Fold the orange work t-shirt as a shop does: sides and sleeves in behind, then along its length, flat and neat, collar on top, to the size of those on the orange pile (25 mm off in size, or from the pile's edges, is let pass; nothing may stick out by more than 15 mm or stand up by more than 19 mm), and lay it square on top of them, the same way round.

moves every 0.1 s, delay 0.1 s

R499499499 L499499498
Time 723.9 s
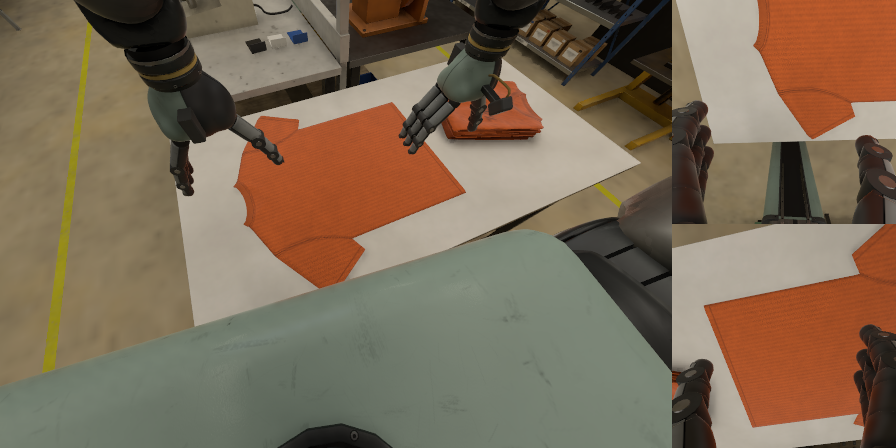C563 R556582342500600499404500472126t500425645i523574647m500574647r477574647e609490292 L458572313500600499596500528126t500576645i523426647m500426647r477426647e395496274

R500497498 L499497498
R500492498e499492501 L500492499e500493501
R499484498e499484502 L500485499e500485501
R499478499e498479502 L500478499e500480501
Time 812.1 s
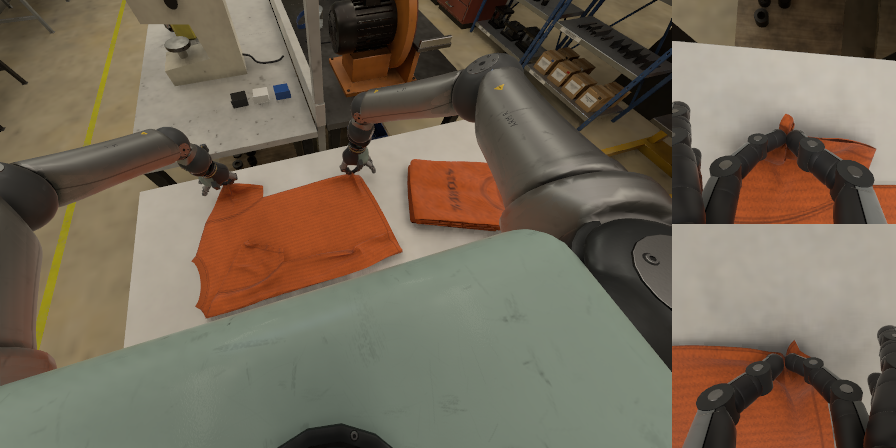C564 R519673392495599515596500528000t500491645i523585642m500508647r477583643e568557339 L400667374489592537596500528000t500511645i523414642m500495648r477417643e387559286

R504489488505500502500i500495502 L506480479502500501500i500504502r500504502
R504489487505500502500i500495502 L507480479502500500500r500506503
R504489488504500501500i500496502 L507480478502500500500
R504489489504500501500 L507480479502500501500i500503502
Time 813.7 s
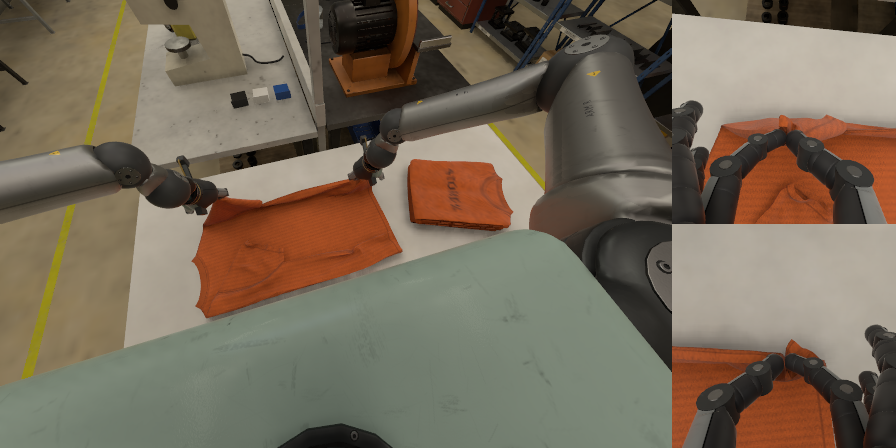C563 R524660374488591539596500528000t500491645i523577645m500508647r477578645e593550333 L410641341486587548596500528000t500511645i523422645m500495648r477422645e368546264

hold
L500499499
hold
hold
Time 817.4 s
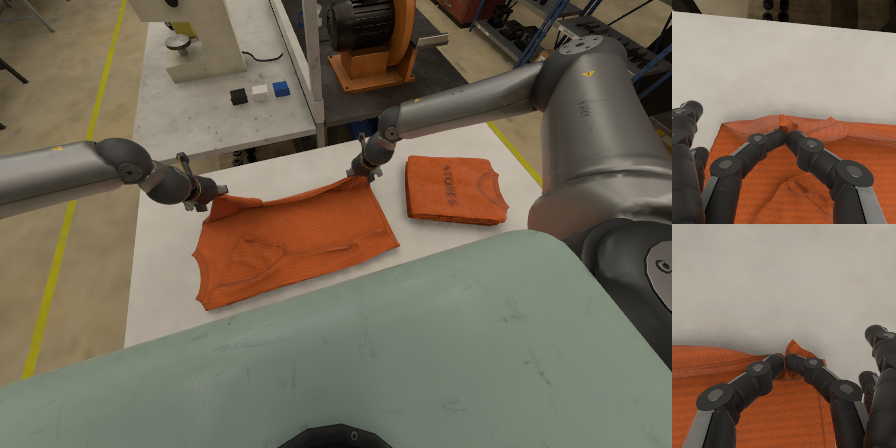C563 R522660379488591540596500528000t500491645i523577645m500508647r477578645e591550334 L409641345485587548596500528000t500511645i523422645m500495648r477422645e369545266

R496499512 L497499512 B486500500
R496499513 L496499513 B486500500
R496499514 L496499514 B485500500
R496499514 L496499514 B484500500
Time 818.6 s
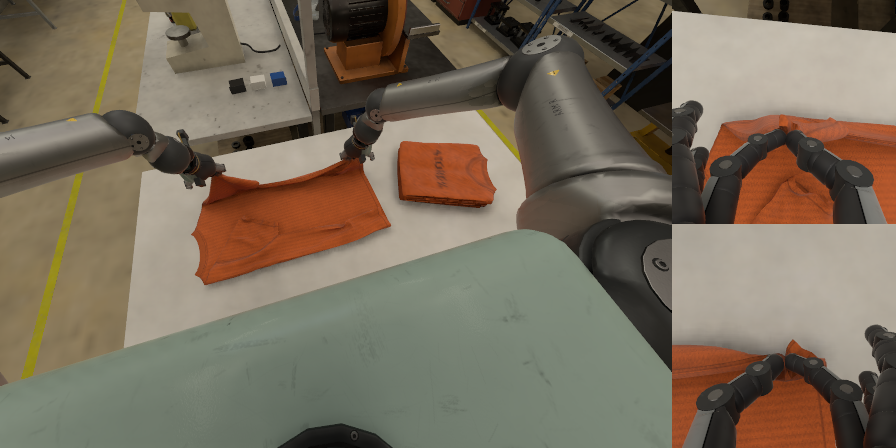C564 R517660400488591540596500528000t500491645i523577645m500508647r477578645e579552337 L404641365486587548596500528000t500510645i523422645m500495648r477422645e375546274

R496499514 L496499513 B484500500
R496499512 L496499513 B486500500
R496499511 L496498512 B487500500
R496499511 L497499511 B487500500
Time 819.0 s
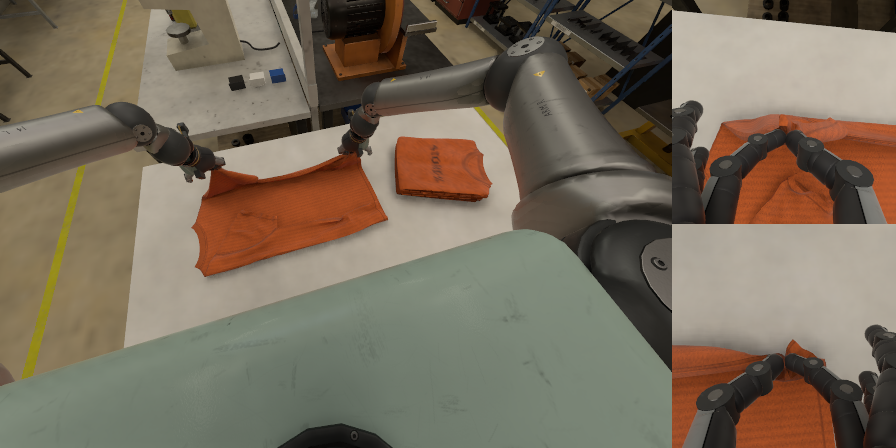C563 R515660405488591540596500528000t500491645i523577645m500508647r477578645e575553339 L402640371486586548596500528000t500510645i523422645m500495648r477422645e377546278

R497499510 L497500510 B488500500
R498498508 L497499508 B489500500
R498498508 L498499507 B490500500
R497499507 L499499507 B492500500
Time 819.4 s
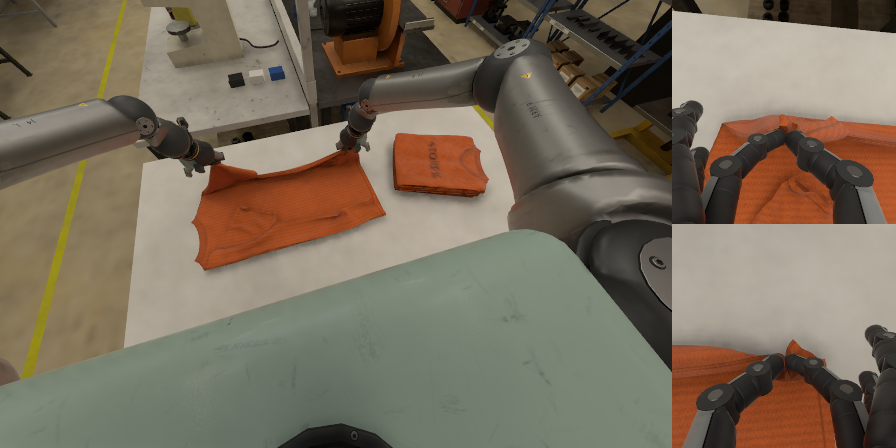C564 R514660410488591540596500528000t500491645i523577645m500508647r477578645e571554339 L400641376486586548596500528000t500510645i523422645m500494648r477422645e379547280

R498499506 L498499506 B493500500
R499499505 L498499505 B494500500
R499499503 L499499503 B495500500
R500499501 L500498501 B497500500
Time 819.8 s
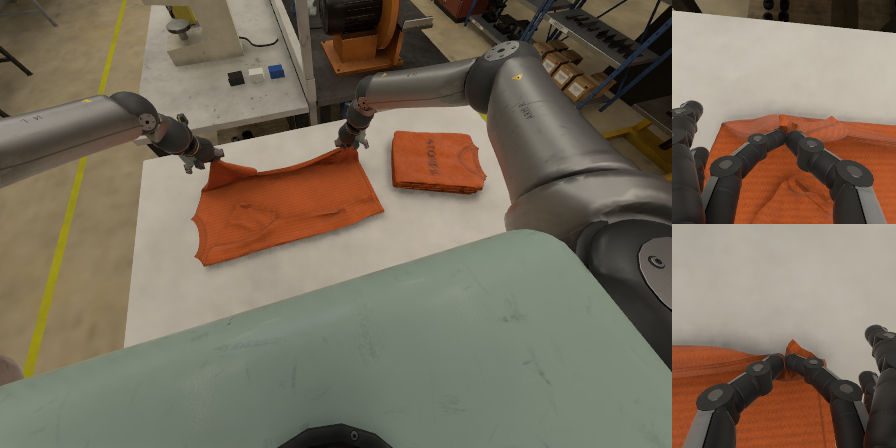C564 R513660413488591540596500528000t500491645i523577645m500508647r477578645e568554339 L399641379486586548596500528000t500510645i523422645m500494648r477422645e381547281

R500499500 L500499500
hold
hold
hold
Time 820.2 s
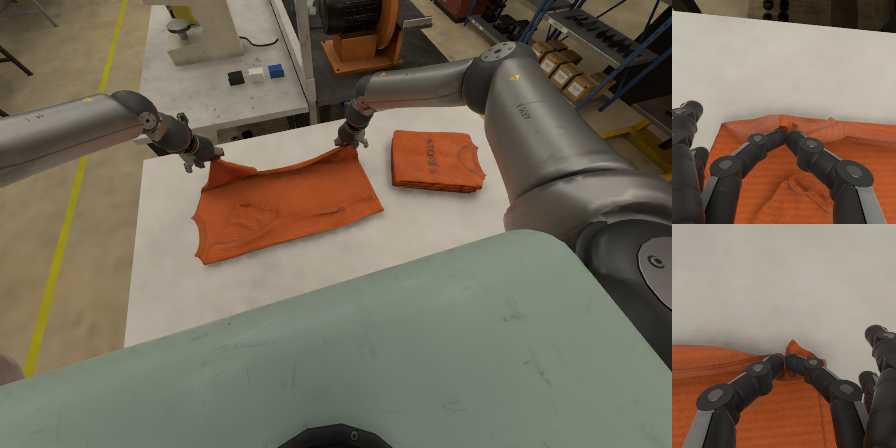C564 R512660414488591540596500528000t500491645i523577645m500508647r477578645e568555340 L399641379486586548596500528000t500510645i523422645m500494648r477422645e381547282

hold
hold
hold
hold
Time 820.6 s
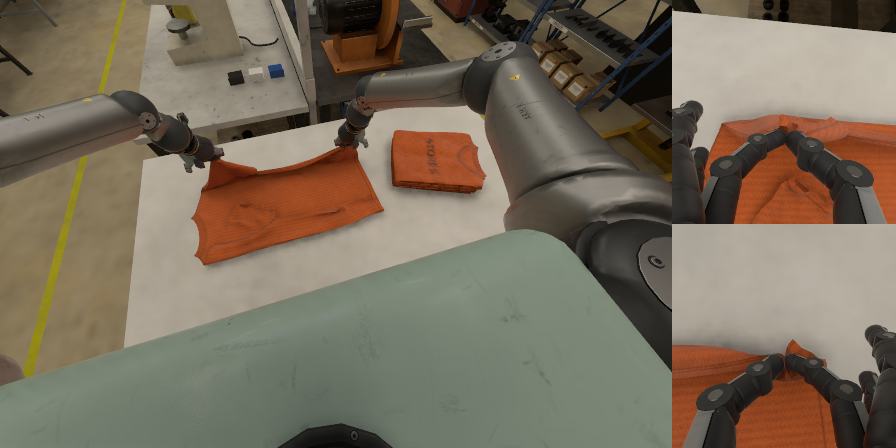C564 R512660414488591540596500528000t500491645i523577645m500508647r477578645e568555340 L399641379486586548596500528000t500510645i523422645m500494648r477422645e381547282

hold
hold
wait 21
R502499496501500500500 L503500493501500500500
R503499494503500501500 L506500487502500500500
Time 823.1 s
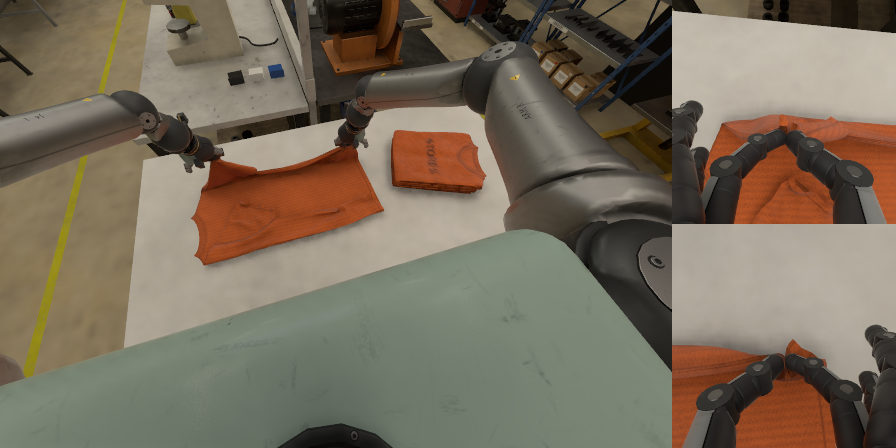C564 R512660414488591540596500528000t500491645i523577645m500508647r477578645e568555340 L399641379486586548596500528000t500510645i523422645m500494648r477422645e381547282

R504499493503500501500 L507501482502500501500
R503500492503500501500 L506502481503500501500
R503501491504500501500 L506505480503500501500
R503502491504500501500 L506506480503500501500
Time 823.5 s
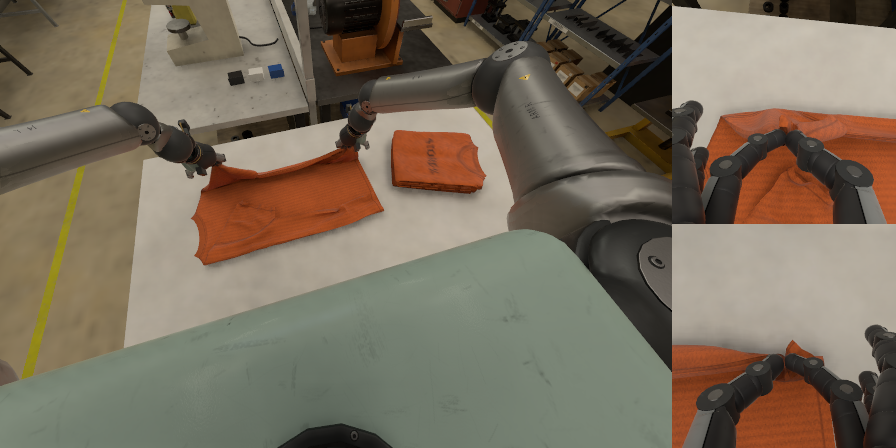C564 R513660412487589544596500528000t500491645i523577645m500508647r477578645e572554339 L402641373485585551596500528000t500510645i523422645m500494648r477422645e377548278

R503502491504500501500 L507507480503500501500
R504502490504500501500 L507509480503500500500
R504503490504500501500 L507511479503500500500
R504503490504500502500 L506513479503500501500
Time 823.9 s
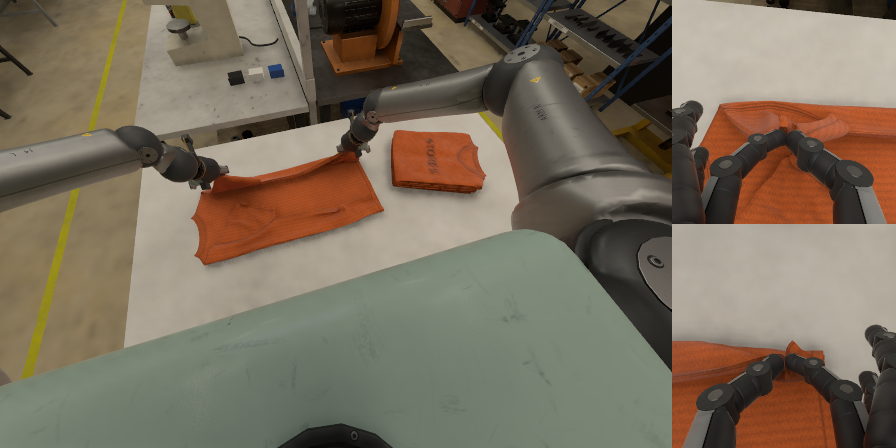C564 R515662408486586549596500528000t500491645i523577645m500508647r477578645e577555338 L404645365484582555596500528000t500510645i523422645m500494648r477422645e374550273

R503504489504500502500 L506515479504500501500
R503505489504500501500 L507517480504500501500
R503506489505500501500 L506518480503500501500
R504507489505500502500 L506517480503500501500
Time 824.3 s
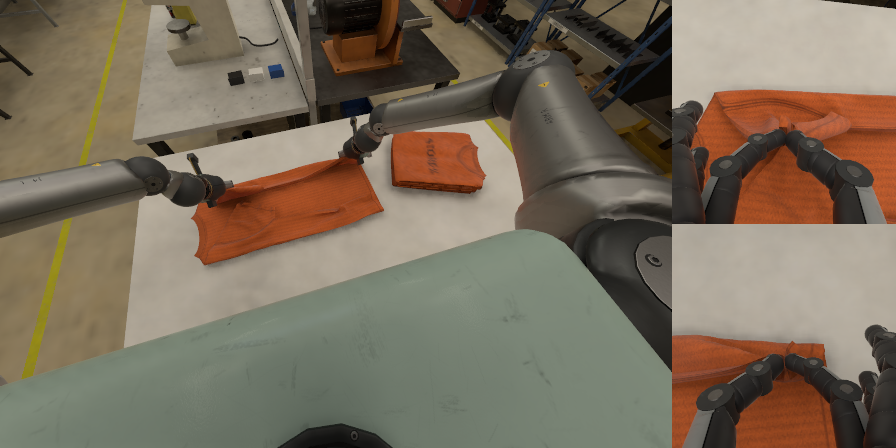C563 R516664404484582555596500528000t500491645i523577645m500508647r477578645e582557336 L407653356482579559596500528000t500510645i523422645m500494648r477422645e370555268

R503507489504500502500 L506517480504500501500
R503507490504500501500 L506516481504500501500
R503506491505500501500 L505516483503500501500
R503506491505500502500 L506517483503500501500
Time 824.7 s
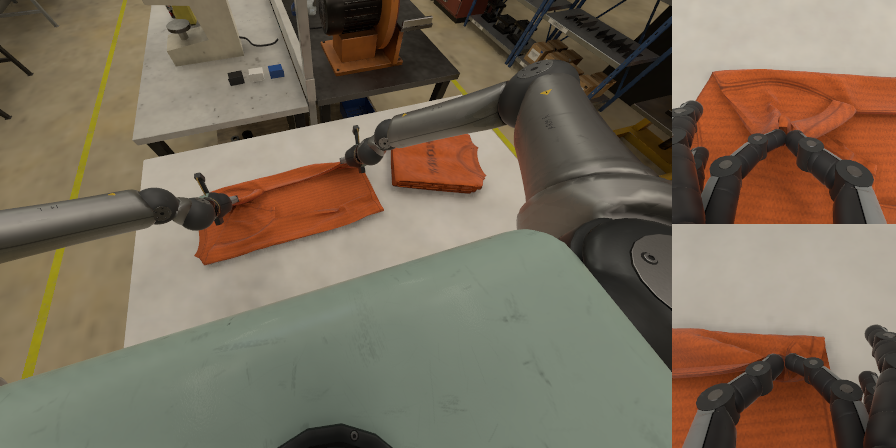C563 R517667400482578560596500528000t500491645i523577645m500508647r477578645e585559335 L409659349481576563596500529000t500510645i523422645m500494648r477422645e369559266

R503507491504500502500 L505516484503500501500
R503507491503500501500 L505515485503501500500
R503507492504500501500 L505515486503501500500
R503506493504500501500 L504515487502500501500
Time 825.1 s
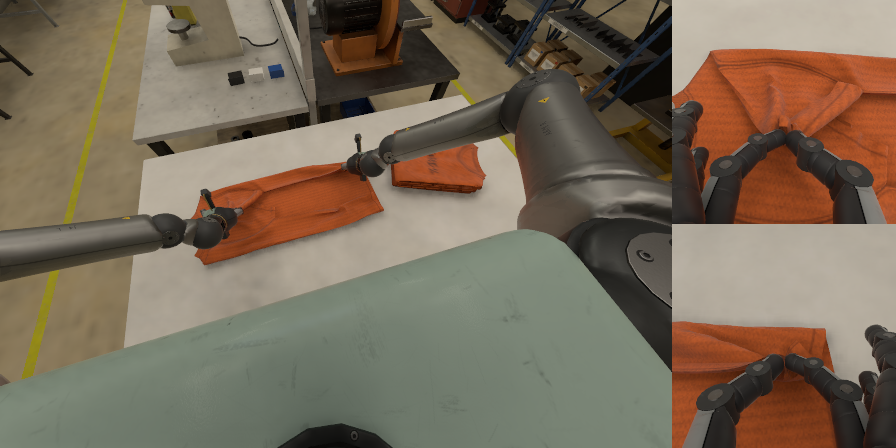C563 R518670397481574564596500528000t500491645i523577645m500508647r477578645e587562334 L411666342481573566596500528000t500510645i523422645m500494648r477422645e369563264

R503506493503500501500 L504513489502500501500
R503504495502500501500 L503510491
R502502497 L502506493501500500500
R500500498501500500500 L501502497
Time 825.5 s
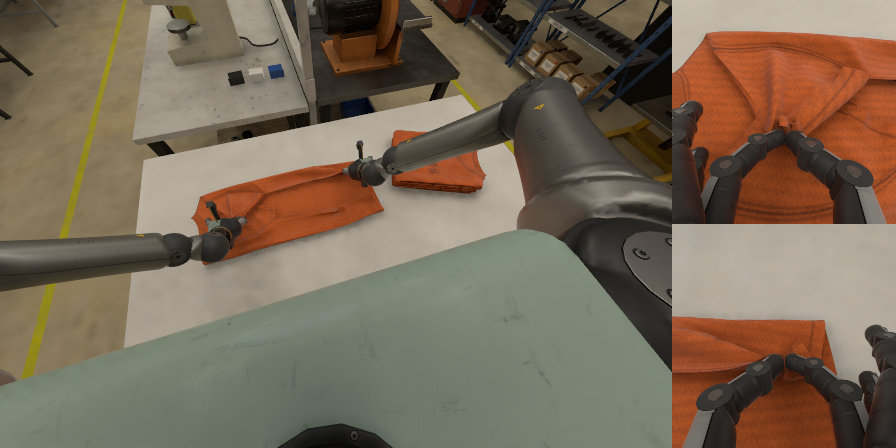C563 R519673394480571567596500528000t500491645i523577645m500508647r477578645e588564333 L413673337480571568596500528000t500510645i523422645m500494648r477422645e371566266

hold
hold
R501499499
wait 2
R501499500 L500499500
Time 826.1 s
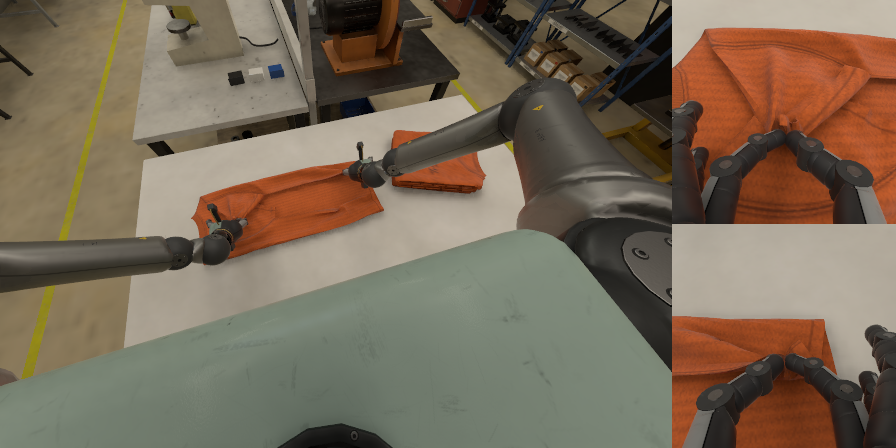C563 R519673394480571568596500528000t500491645i523577645m500508647r477578645e587564334 L413673337480571568596500528000t500510645i523422645m500494648r477422645e371567266

hold
hold
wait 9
R501500498 L501499496
L502499494499500500500
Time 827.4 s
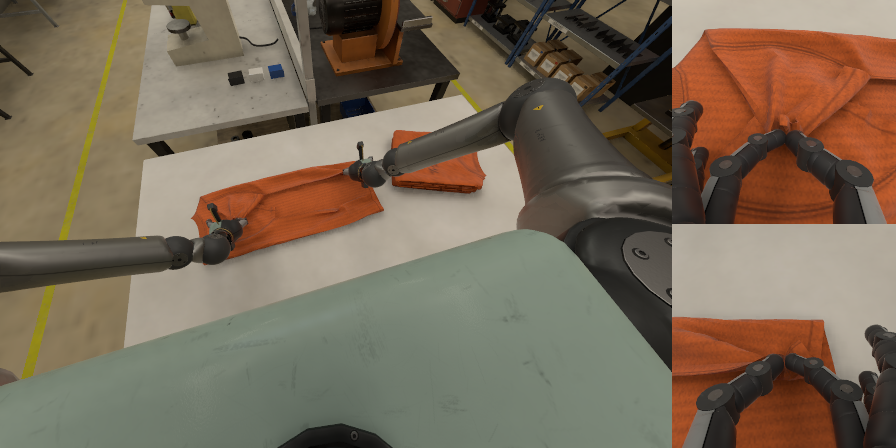C563 R519673394480571568596500528000t500491645i523577645m500508647r477578645e587564334 L413673337480571568596500528000t500510645i523422645m500494648r477422645e371567266

R502500497 L502499492498500500500
R503499497 L502499491498500499500
R503500497 L502500490498500499500
R502500497 L502499490498500499500
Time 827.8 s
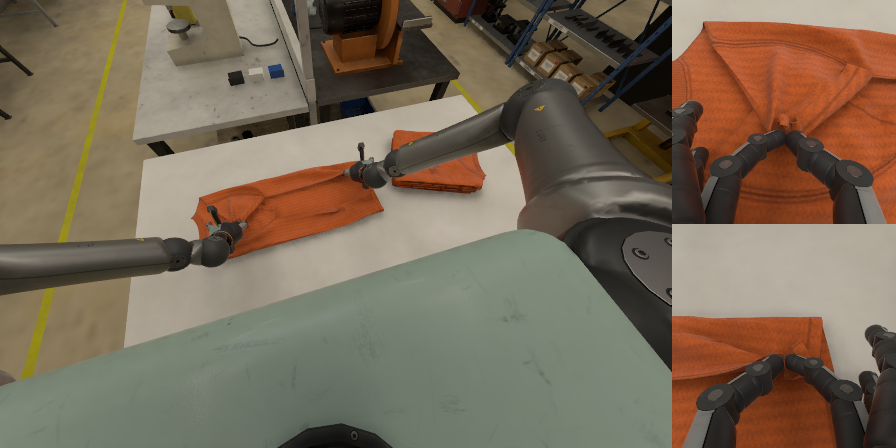C563 R520673394480571568596500528000t500491645i523577645m500508647r477578645e588564333 L414673334481573566596500528000t500510645i523422645m500494648r477422645e370566264

R502500497 L502499489498500500500
R503500497 L502499489498500500500
R503500497 L502500490498500499500
R502500497 L502499491498500499500
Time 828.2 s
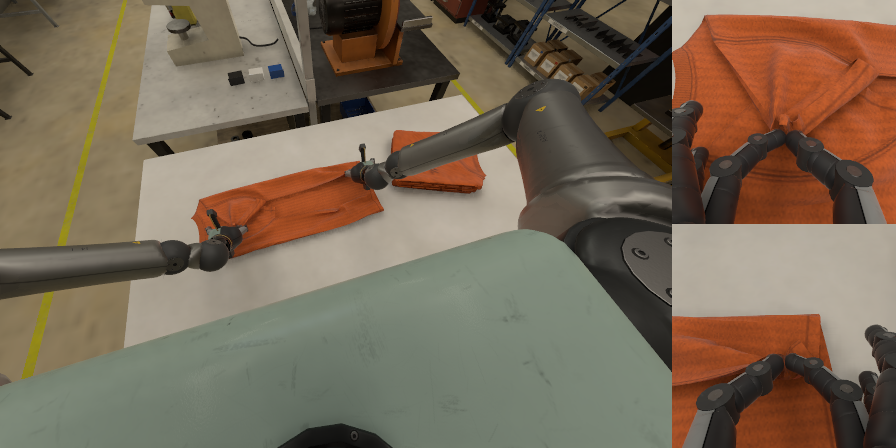C563 R521674393480571568596500528000t500491645i523577645m500508647r477578645e589564333 L415673329481575563596500528000t500510645i523422645m500494648r477422645e369566262

R502500497 L502499492
L501499493499500500500
L500500495499500500500
R501499499 L500499498
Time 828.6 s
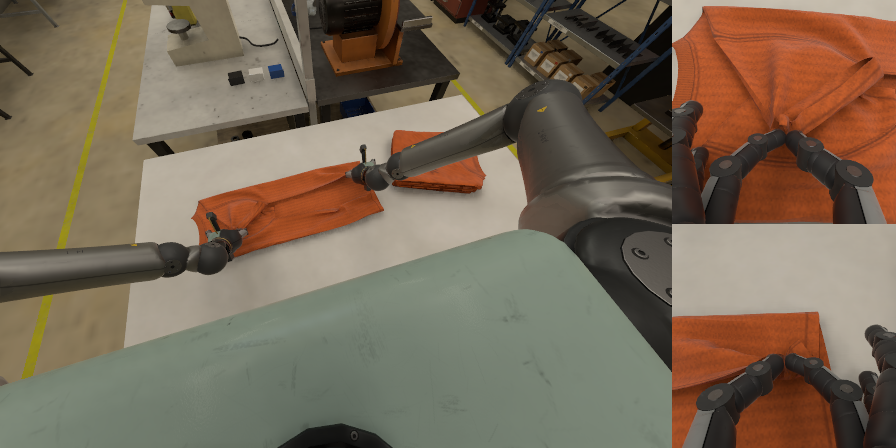C563 R522674392480571568596500528000t500491645i523577645m500508647r477578645e589564333 L415673327482576562596500528000t500510645i523422645m500494648r477422645e368566261

hold
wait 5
Rt500513494i500502499m500479490r500501499 L501501499t500487494i500499499m500521488r500499499
Rt500502497i500510495m500493495r500510495 Lt500498497i500490495m500507494r500491495
Rt500487500i500517491m500511499r500514492 L500501499t500512499i500484491m500487498r500483491
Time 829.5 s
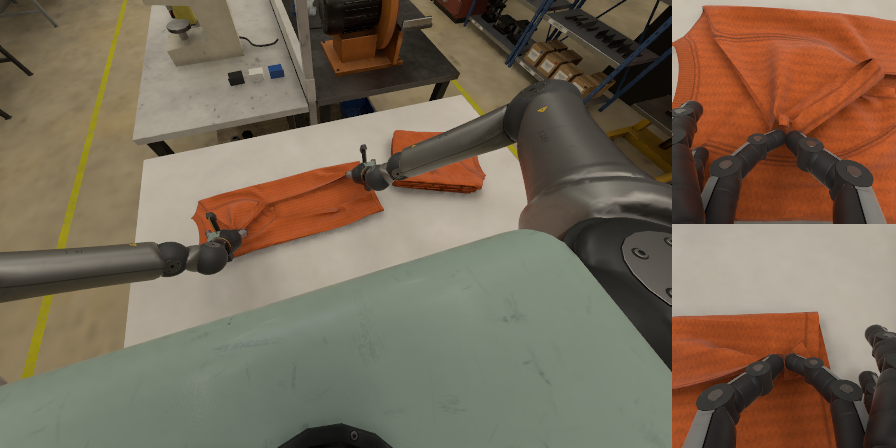C563 R522674392480571568596500528000t500491645i523578645m500508647r477578645e589564333 L415673327482576562596500528000t500510645i523422645m500494648r477422645e368566261

Rt500480499i500519488m500520499r500519489 Lt500519500i500482489m500478499r500483490
Rt500479500i500515489m500522500r500514491 Lt500520501i500487491m500476501r500487491
Rt500487500i500510492m500514500r500511491 Lt500513501i500489491m500486501r500491492
Rt500494500m500505500 Lt500506500r500491492
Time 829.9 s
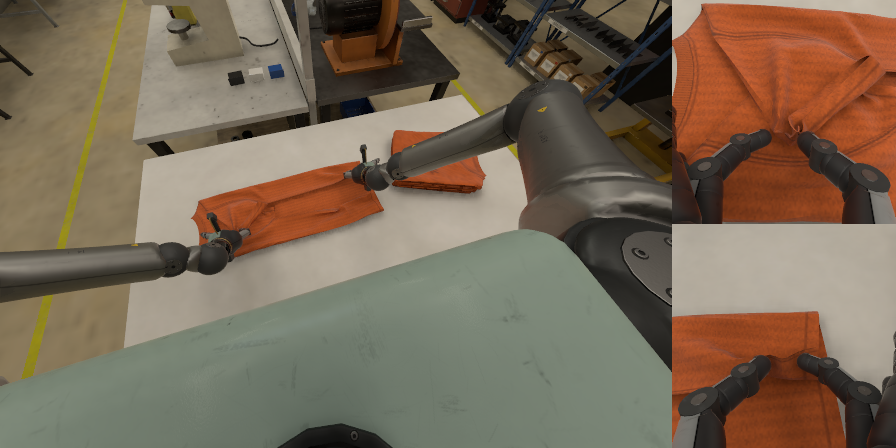C563 R522674392480571568596500528029t500476645i523597634m500523646r477597634e589564333 L415674327482576562596500528029t500524645i523405635m500477647r477405636e368566261

Rr500504497
Rr500502498 Lr500497498
Rr500504496 Lr500497498
Rr500502498 Lr500497497
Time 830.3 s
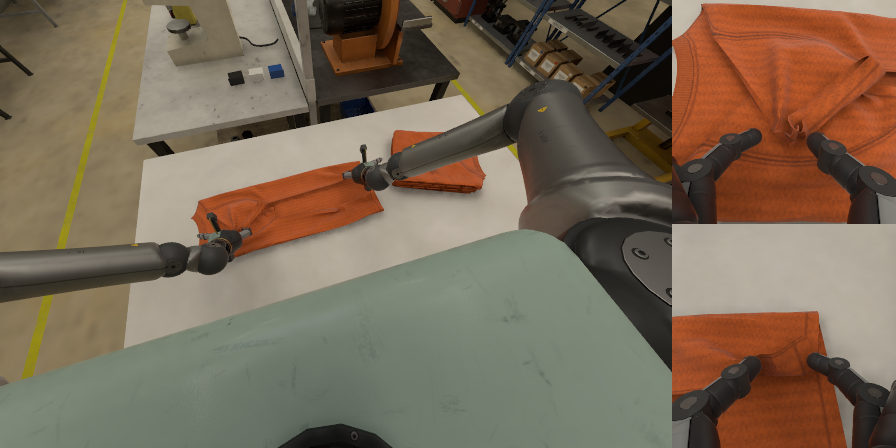C563 R522674392480571568596500528040t500470645i523603629m500528646r477601631e589564333 L415674327482576562596500528040t500530645i523398629m500472647r477400631e368566261

Lr500498498
Lr500498498
R500498498 L500498498
R501494497498500500500 L501494497499500499500
R502489496496500499500 L502489496497500499500
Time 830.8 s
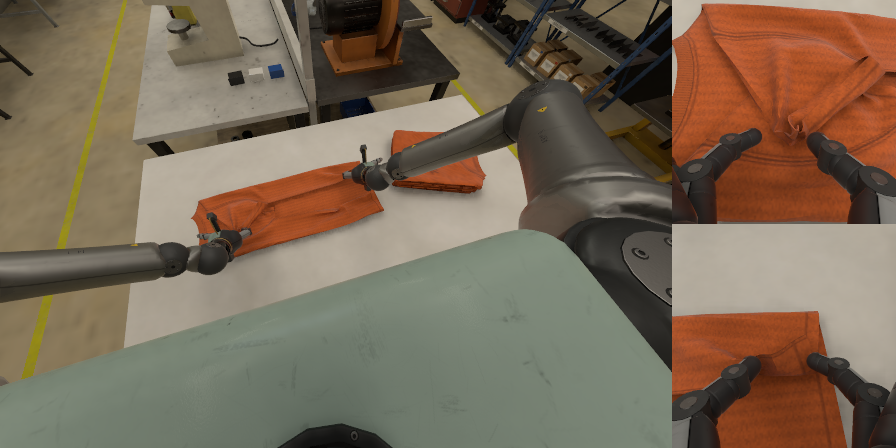C563 R522674392480571568596500528040t500470645i523603629m500528646r477603629e589564333 L415673327482576562596500528040t500530645i523398629m500472647r477399631e368566261

R502485495495500498500 L502486494496500499500
R501484493494500498500 L501485494496500499500
R502483493494500498500 L501485493496500499500e497490499
R502484494494500498500 L502485494495500499500e499491502
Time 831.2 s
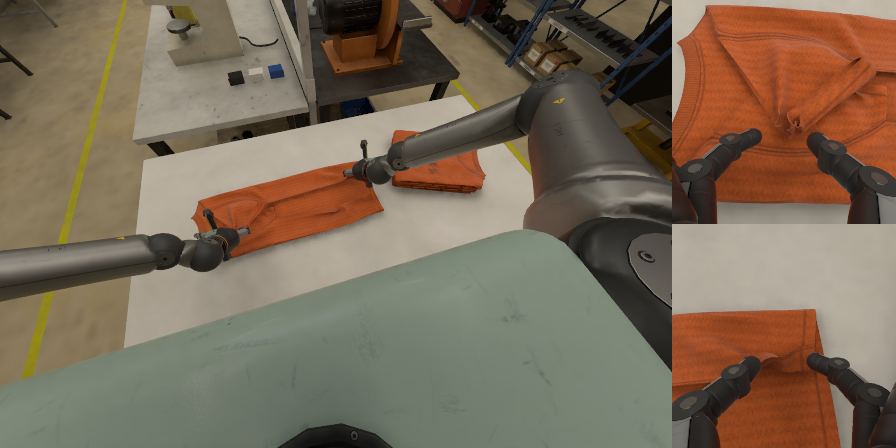C563 R522669390482576563596500528040t500470645i523603629m500528646r477603629e592560332 L416668325483580558596500528040t500530645i523398629m500472647r477399631e366564258

R502485495494500498500 L502487495496500499500e499493501
R501488495495500498500 L501489495497500499500
R501492497497500499500 L501493496
L500497498499500500500
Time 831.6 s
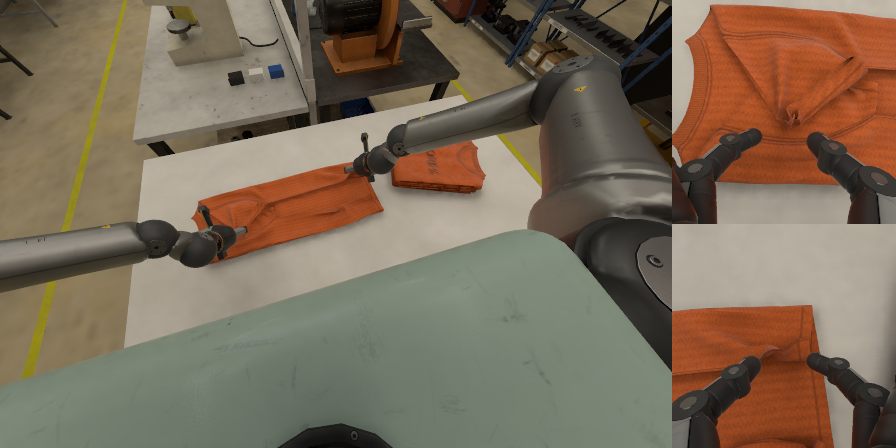C563 R523663388484581556596500528040t500470645i523603629m500528646r477603629e594555332 L416663323485583553596500528040t500530645i523398629m500472647r477399631e365560258

hold
hold
L503500503497503500500t500501500m500498500
L505499507495505501500t500505500m500495500
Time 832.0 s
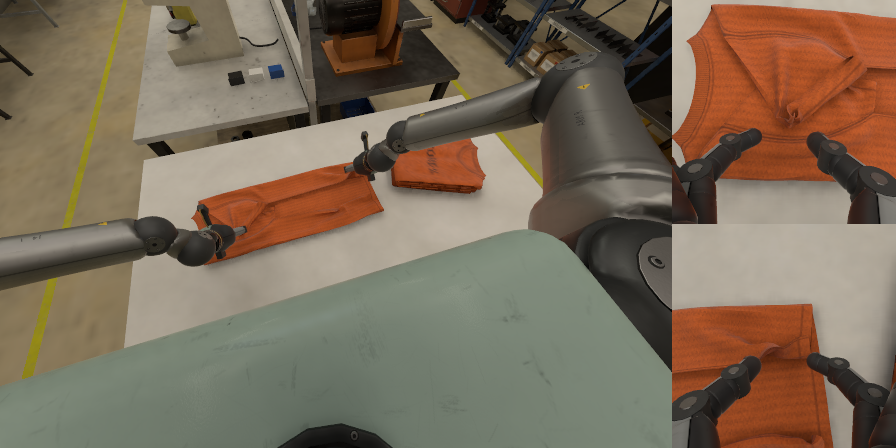C563 R523662387484582555596500528040t500470645i523603629m500528646r477603629e594554332 L416662322485584553596500528040t500530645i523398629m500472647r477399631e365560258

L506499509494506501500t500508500m500492500
L506499510493508501500t500511500m500490500
L506499511492508501500t500511500m500489500
L507500511491509501500
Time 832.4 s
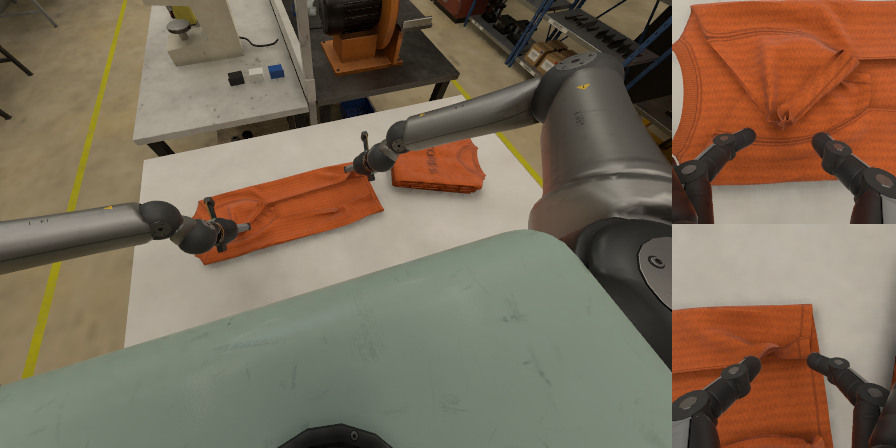C563 R523662387484582555596500528040t500470645i523603629m500528646r477603629e594554332 L418663326488588546598503519053t500536645i523398629m500465647r477399631e368558264

L507501511491509501500t500505500
L507500512491509502500
L507501512490510502500
L507501512490510501500
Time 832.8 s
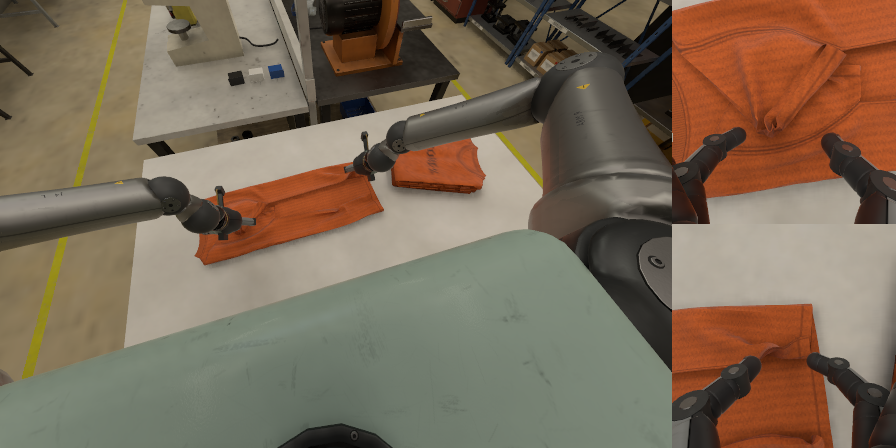C563 R523662387484582555596500528040t500470645i523603629m500528646r477603629e594554332 L422663331492593536600507505068t500544645i523398629m500458647r477399631e373556272

L506502512490510501500
L506502512490511501500
L506502512490511501500
L506502511491511501500
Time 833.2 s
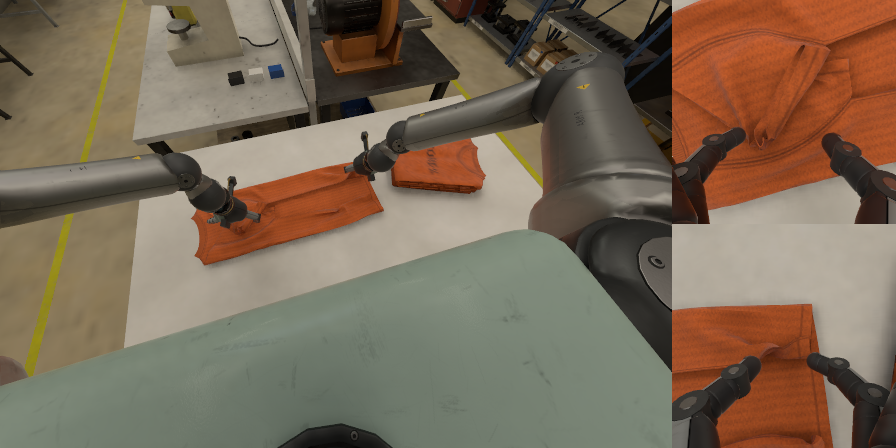C563 R523662387484582555596500528040t500470645i523603629m500528646r477603629e594554332 L425664337495598520599508486069t500544645i523398629m500458647r477399631e382554282

L506503511492511500500
L506504512493511499500
L505506510493511499500
L504507508493510499500
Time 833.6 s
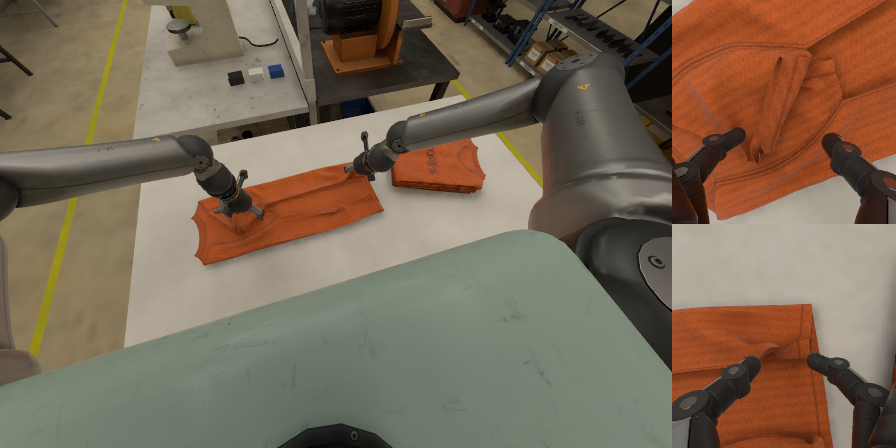C564 R523662387484582555596500528040t500470645i523603629m500528646r477603629e594554332 L427666342498599510596505471069t500544645i523398629m500458647r477399631e387554288

L502509505494508499500
L501511503496507499500
L500517500498504500500
L500521499
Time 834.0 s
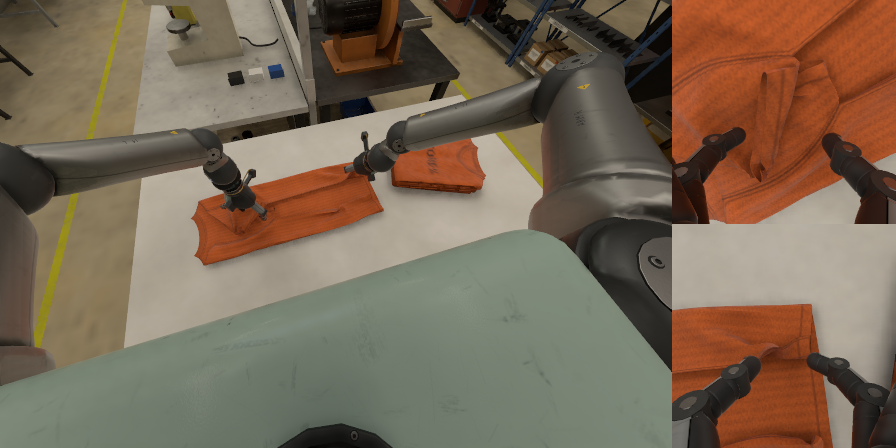C564 R523663387484582555596500528040t500470645i523603629m500528646r477603629e594554332 L428670345500600501591500458069t500544645i523398629m500458647r477399631e394556292

L503514497
L505505496
L507500496
L509500495
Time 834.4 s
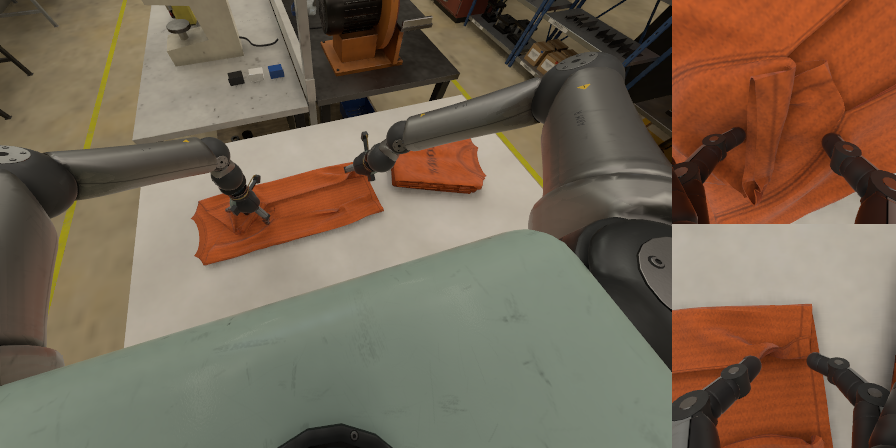C564 R523662387484582555596500528040t500470645i523603629m500528646r477603629e594554332 L429676344500600500590500457069t500544645i523398629m500458647r477399631e397560293

L510500494
L510500494
L510500494
L511500494
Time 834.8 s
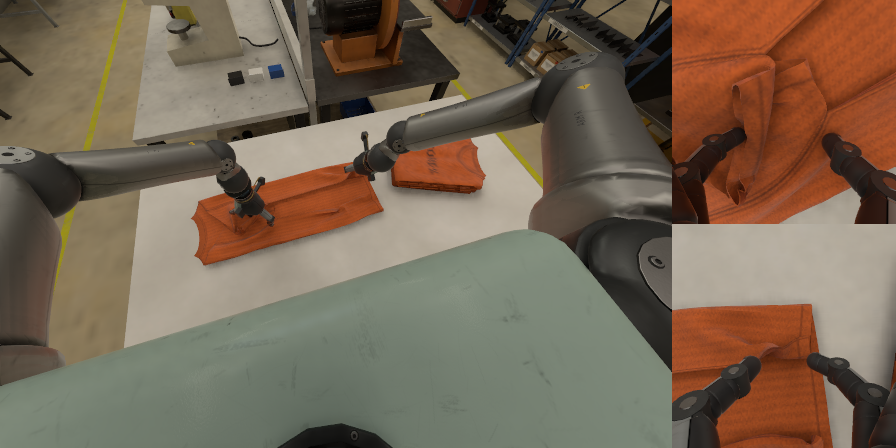C564 R523662387484582555596500528040t500470645i523603629m500528646r477603629e594554332 L434677342500600500591501458069t500544645i523398629m500458647r477399631e398561294

L511500493
L510499494
L510499494
L510500494
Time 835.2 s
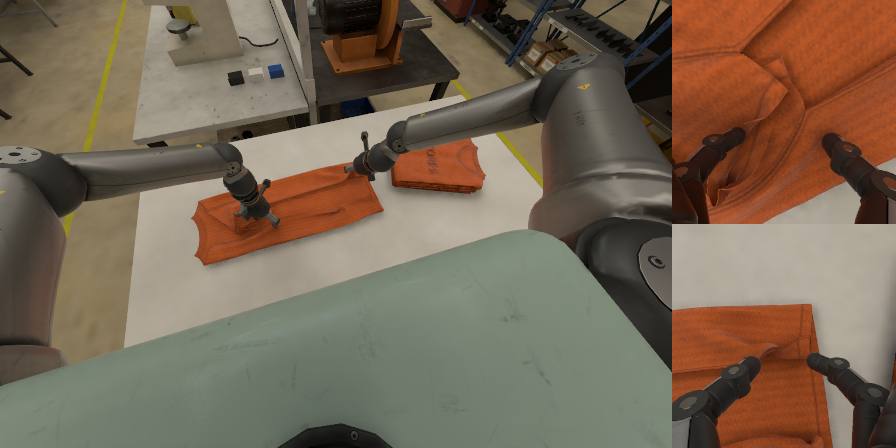C564 R523662387484582555596500528040t500470645i523603629m500528646r477603629e594554332 L438677340500600500591500458069t500544645i523398629m500457647r477399631e399561295

L509500494
L509499494
L508499495
L506499496
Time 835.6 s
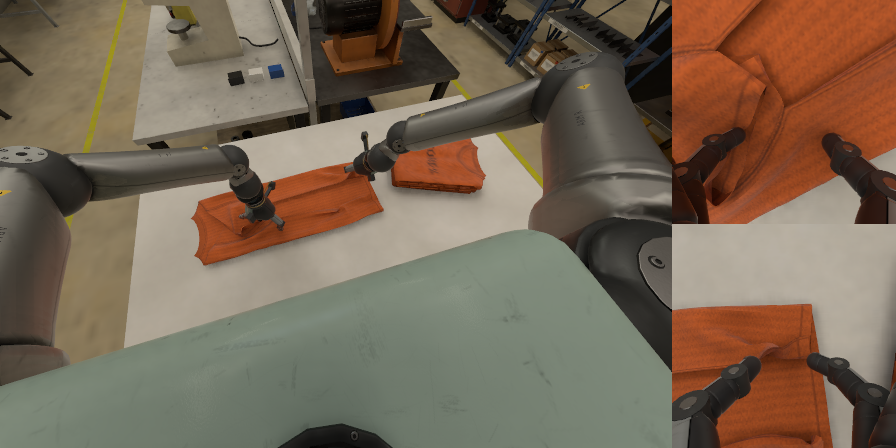C564 R523662387484582555596500528040t500470645i523603629m500528646r477603629e594554332 L443677338500600500591500458069t500544645i523398629m500457647r477399631e400562295

L504499497
L501499498
hold
hold
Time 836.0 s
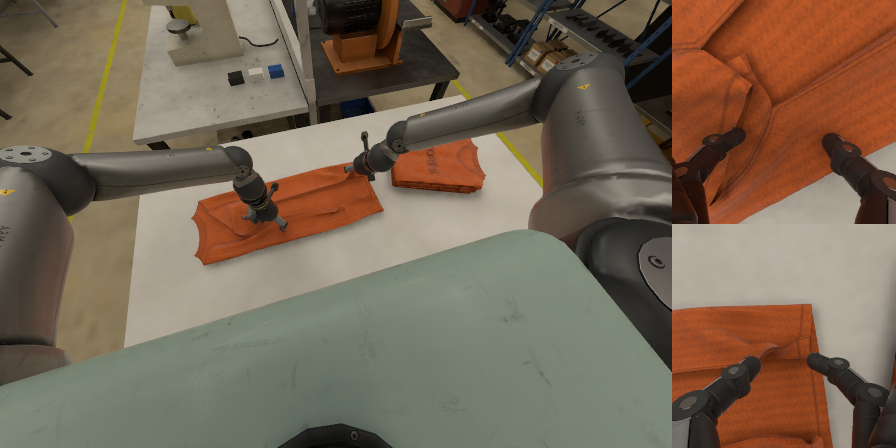C564 R523662387484582555596500528040t500470645i523603629m500528646r477603629e594554332 L444677337500600500591501458069t500544645i523398629m500457647r477399631e401562295

hold
R498498498499503501500t500502500m500499500 L500488498500497500500t500498500m500502500r500498498
R497496498497505501500t500505500m500496500 L502478497500493500500t500495500m500505500
R496495498496506502500 L503477497500490499500t500492500m500508500
R496495498496507502500t500501500m500499500 L503482496500489499500t500489500m500510500
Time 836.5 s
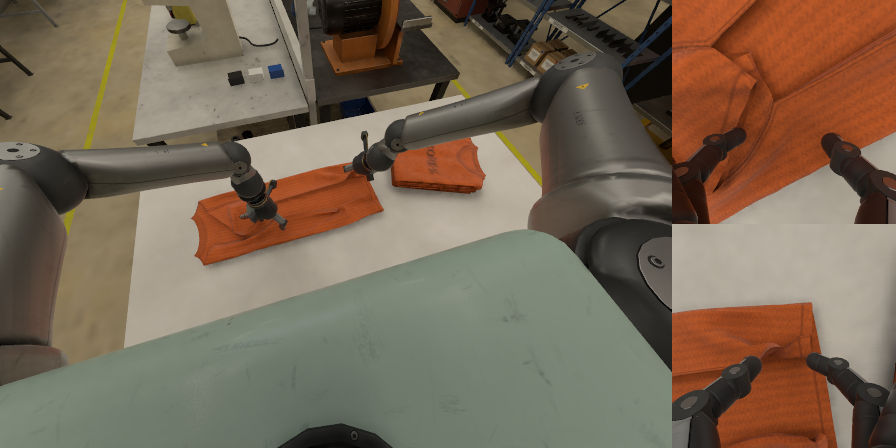C564 R523662387485583554597502525038t500471645i523603629m500527646r477603629e593554332 L445673337500600501593501462066t500543645i523398629m500459647r477399631e399559295

R496496497495507502500t500504499i500499501m500495499r500499501 L503486496500489500500t500488500m500512500
R495496498495507502500t500501500i500500499m500499500r500500501 L505489496500489500500t500488500m500512500
R495496498495508502500t500502500i500499500m500497500 L508490496500488500500t500498499m500504499r500498498
R494496498495508502500t500507499i500497503m500491498r500497503 L509491496500488500500t500493498i500502502m500510497r500500499
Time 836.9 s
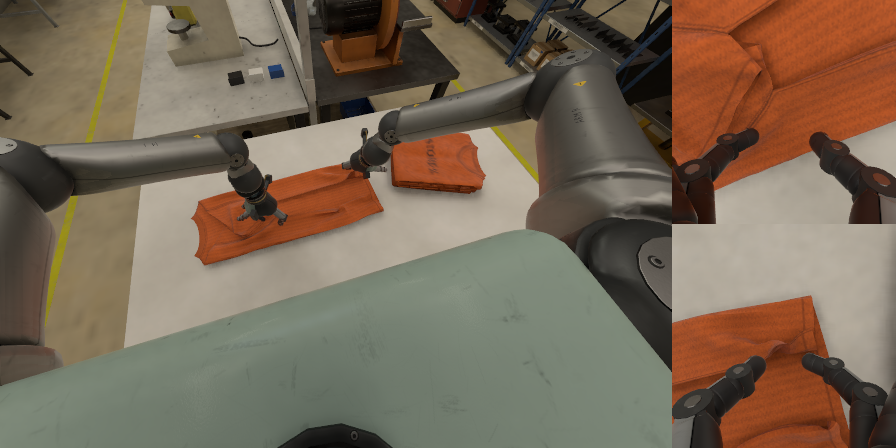C564 R521661387487586550599506514030t500475644i523602630m500523646r477603629e591554333 L447666336500600501598500478042t500531645i523398629m500472647r477400631e398557294

R495496497495508502500t500501500i500501500m500499500r500499500 L510491496500487500500t500497500i500499500m500503500r500498498
R495496497495509502500t500499501m500502501r500501499 L511492495499487500500t500499500m500501500
R494496497494509502500t500497501i500501499r500503497 L513492495500486500500t500494499i500503502m500507499r500497498
R494496497494509503500 L513492495500486500500t500498500i500501500m500500501r500496496
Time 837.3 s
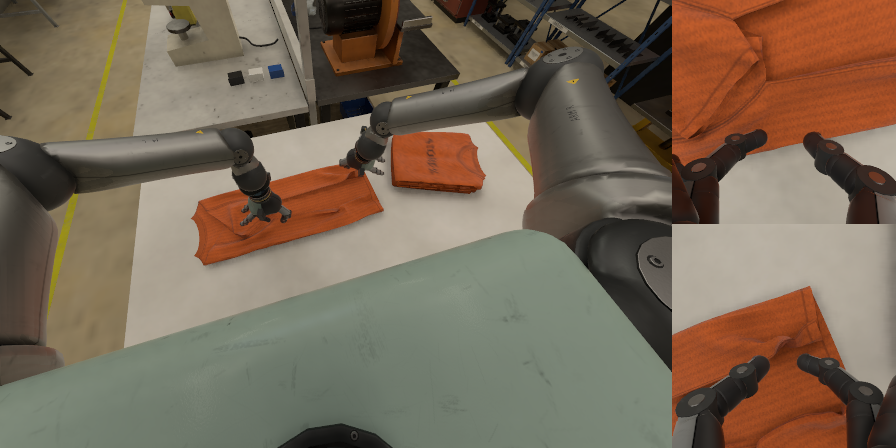C564 R519659386491589544599510500025t500477645i523602630m500520646r477600632e587554335 L451663334500600500600500497032t500527645i523397629m500477646r477401633e399557295

R494496497494509503500t500499500 L515493495500485500500t500497499i500501500m500504499r500497497
R494496496494510503500i500502498 L516493495500485500500t500500501i500498498m500497501
R493497496493510503500 L517494495500485500500i500499500
R493497497493510503500 L517494495500485499500i500498499r500499499
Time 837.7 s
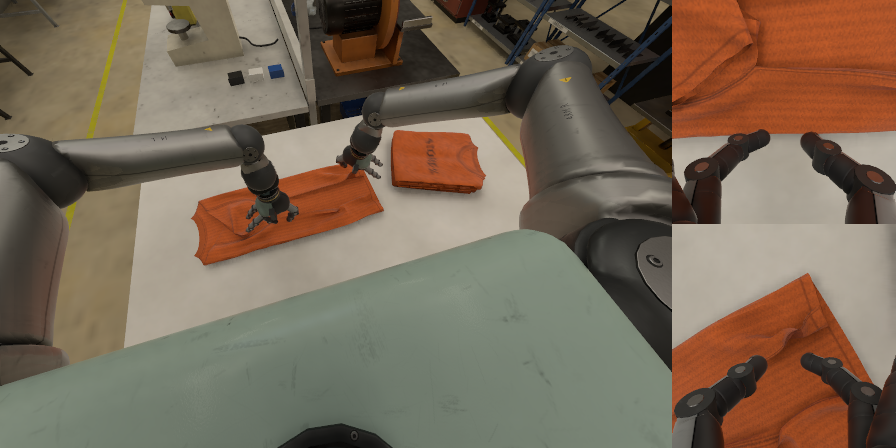C564 R517658385492593537598514485029t500476645i523601631m500523647r477600631e584554336 L458660333500600500598500520026t500524644i523399630m500480646r477398630e402558297

R493497497494510503500 L518495494500484499500e512495507
R493497496494510502500 L518496494500484500500e515490509
R492498496493510503500 L519496495500484500500e517495509
R492498497493510503500 L519497494500484500500e515497507
